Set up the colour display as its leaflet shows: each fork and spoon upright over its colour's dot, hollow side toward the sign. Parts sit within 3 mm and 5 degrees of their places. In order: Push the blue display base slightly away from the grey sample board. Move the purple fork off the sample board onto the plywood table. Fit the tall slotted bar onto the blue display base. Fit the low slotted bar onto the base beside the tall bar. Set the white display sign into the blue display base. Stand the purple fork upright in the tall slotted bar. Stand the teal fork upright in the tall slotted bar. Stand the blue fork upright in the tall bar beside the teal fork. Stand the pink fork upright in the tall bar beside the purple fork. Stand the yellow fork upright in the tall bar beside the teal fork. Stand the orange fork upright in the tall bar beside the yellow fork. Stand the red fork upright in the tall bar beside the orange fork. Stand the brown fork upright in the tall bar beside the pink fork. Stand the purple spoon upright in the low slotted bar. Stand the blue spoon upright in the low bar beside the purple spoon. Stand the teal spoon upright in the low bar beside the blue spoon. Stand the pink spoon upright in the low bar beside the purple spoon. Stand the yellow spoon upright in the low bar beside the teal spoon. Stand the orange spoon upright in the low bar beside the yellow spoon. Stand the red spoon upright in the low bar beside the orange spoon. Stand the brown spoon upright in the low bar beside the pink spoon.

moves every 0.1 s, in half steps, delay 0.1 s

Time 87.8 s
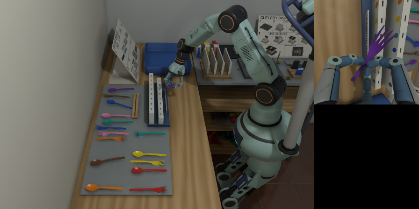C541 R521754590465590473416484552006t500486632i507506629m493506630e586637561

R452452510452548540500
R452450510452548543500
R451448512452546548500
R451450512455544548500
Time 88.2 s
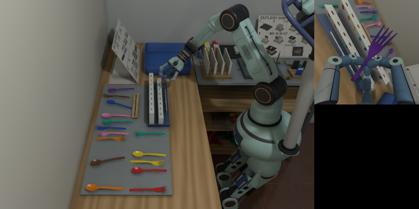C541 R509742592430562465447487584006t500486632i507506629m493506630e588639567

R451454512463538545500
R455462510472532542500
R461486507480524533500
R463506504488516522500
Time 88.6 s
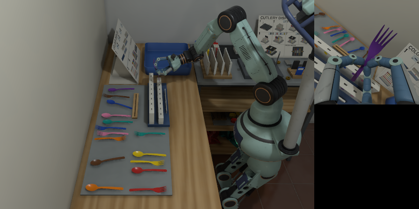C541 R498730595407527476475499597006t500486632i507506629m493506630e586643570

R466522498493508510500
R473526494
R484518496
hold
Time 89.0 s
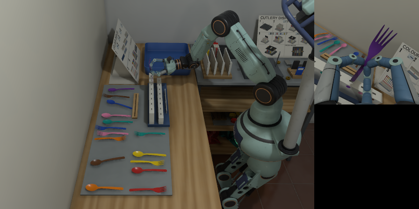C541 R491733596403516482482503598006t500486632i507506629m493506630e580649571

hold
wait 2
R500502500
R501506501
R501508501
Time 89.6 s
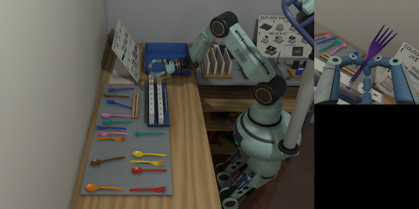C541 R490734596403516482482503598006t500486632i507506629m493506630e579650571

R500508500
R500506500
R500504500
R500504500
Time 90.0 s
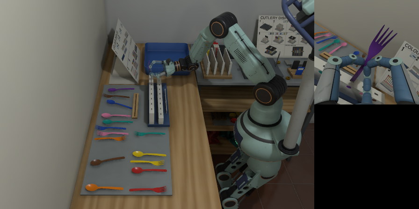C541 R491735596403516482482503598006t500486632i507506629m493506630e579651572

R500504500
R500504500
R500504500
R500506500
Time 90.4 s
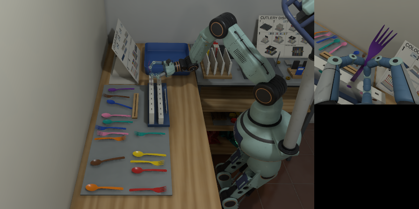C541 R491736596403516482482503598006t500486632i507506629m493506630e578651573

R500508500
R500510500
R500512500499500501500
R500512500
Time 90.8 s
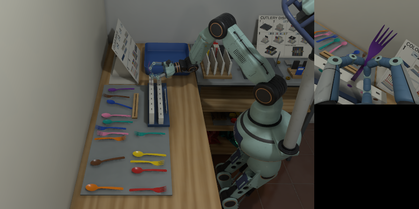C541 R491738596403516482482503598006t500486632i507506629m493506630e578653573

R500512500
R500510500
R500512500
R500512500
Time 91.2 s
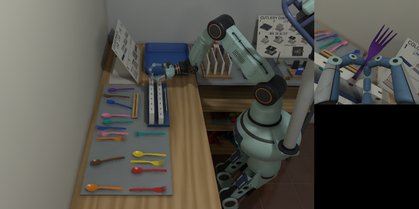C541 R491740596403515482482503598006t500486632i507506629m493506630e577655574

R500512500
R500510500
R499510501
R499508501
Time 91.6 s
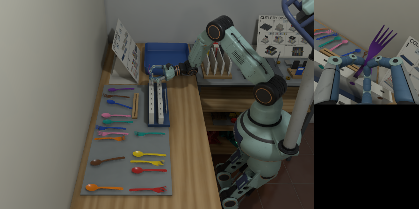C541 R491743596403515482482503598006t500486632i507506629m493506630e576657575

R500506500
R500504500
R500504500
R500504500
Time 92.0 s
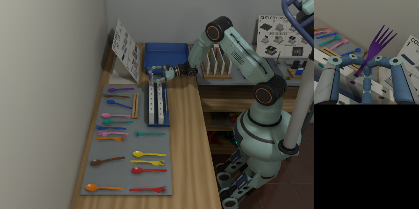C541 R490744596403515482482503598006t500486632i507506629m493506630e575658576

hold
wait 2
Rt500504497i500498499m501497498
Rt500500499i504500501m497500501
Rt500497500i508503503m493503502
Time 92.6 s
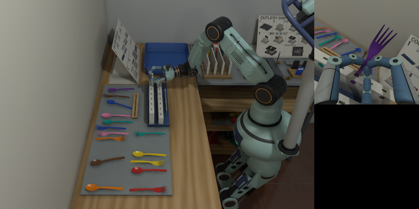C541 R490745596403515482482503598006t500486632i507506629m493506630e575658576

Rt500496500i509503503m492503502
Rt500496500i508503502m492503502
Rt500498500i504502501m496501501
hold
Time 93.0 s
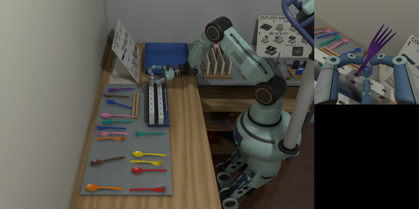C541 R490745596403515482482503598019t500482632i515509632m485509632e575658576

hold
Rm499500501
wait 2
R511498502
R524496503
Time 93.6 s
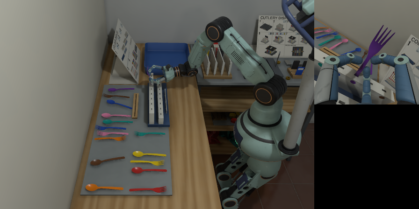C541 R491745596403515482482503598022t500481632i516510632m484509633e575658576

R532492495496494499500
R535490480489488495500
R532490456477476489500
R532492431468464484500t500497500i503501500m497502499
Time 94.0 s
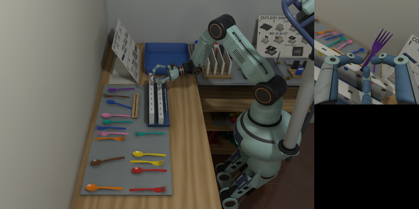C541 R497743594404516478479507597022t500481632i516510632m484509633e578655577

R530496413464456474500
R526498401463450466500m498502500
R521502396469446457500i501501500
R515506393477446451500
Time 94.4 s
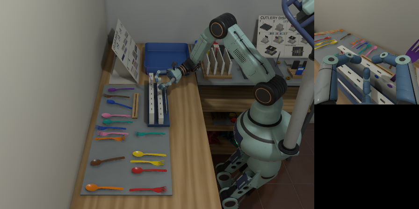C541 R504742573423523441453541578027t500478632i519511632m481511632e579653575

R509508391490446447500
R502510387504446446500
R496514384521448448500
R495518386535454454500
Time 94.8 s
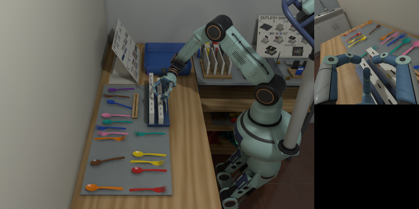C541 R507745548464543417447564556028t500478632i519511632m481511633e573652566

R490520384545466455500
R486522386554482454500
R484526394557504457500
R479530409557522463500
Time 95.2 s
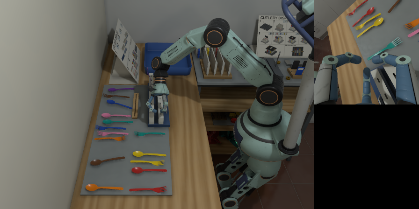C541 R505751524502575434458560568028t500478632i519511633m481511633e566647545

R476532431553534473500
R474534454550538484500
R470542488552534494500
R465552517551526501500
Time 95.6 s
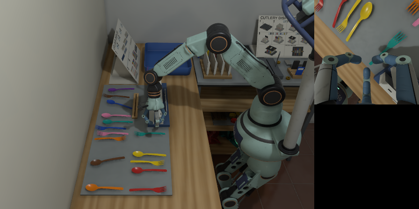C541 R501758512506593463483538591028t500478632i519511633m481511633e564645528

R466558528541518506500
R473558529529510508500
R485550519516504504500
R496540507506502503500
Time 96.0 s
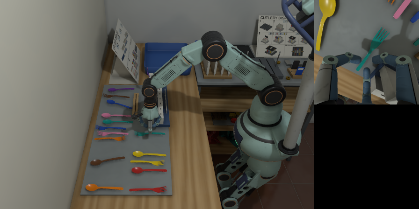C541 R493771518501600493496507600028t500478632i519511633m481511633e559651522

R500524503
hold
R501500501
hold
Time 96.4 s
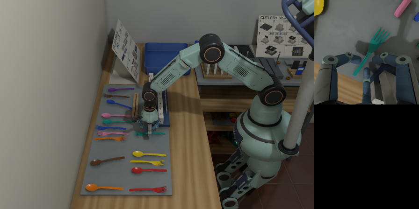C541 R493775518500600494497506600028t500478632i519511633m481511633e557654522

hold
hold
R503510503506500500500
R503520506508500500500
R500522503
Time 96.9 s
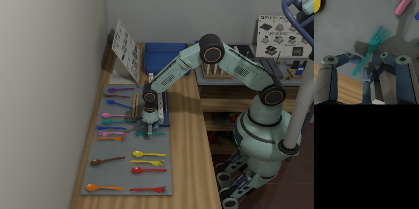C541 R494777519500600497497503600028t500478632i519511633m481511633e557654522

R500518500
R500514500
R500510500t500505500i496497500m504497500
R500508500
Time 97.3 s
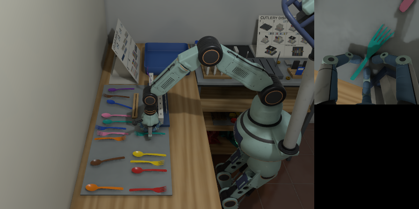C541 R494780519500600498497502600028t500478632i519511632m481511633e555657521

R500506500t500505500i496497500m504497500
Rt500504500i496498500m505497500
Rt500503500i496498500
Rt500504500i496498500m504498500
